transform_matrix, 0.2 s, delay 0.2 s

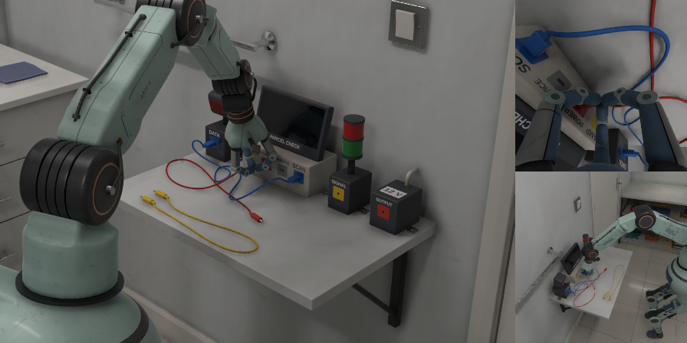R 641 62 822, 27 -9 -96, -24 96 -15, 3, tips 0 -9 133, 7 5 132, -8 7 133. Base. Camera -916 -806 1666, 79 44 -43, 49 -87 1
matrix: -0.935 -0.237 0.265 0.641 -0.267 0.960 -0.085 0.062 -0.234 -0.150 -0.960 0.822; gripper: 0.003; thumb: 0.000 -0.009 0.133; index: 0.007 0.005 0.132; middle: -0.008 0.007 0.133
base: 0.000 0.000 0.000

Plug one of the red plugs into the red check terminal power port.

matrix: -0.934 -0.237 0.269 0.651 -0.267 0.960 -0.084 0.059 -0.238 -0.150 -0.960 0.822; gripper: 0.000; thumb: 0.000 -0.006 0.130; index: 0.003 0.002 0.129; middle: -0.003 0.001 0.129
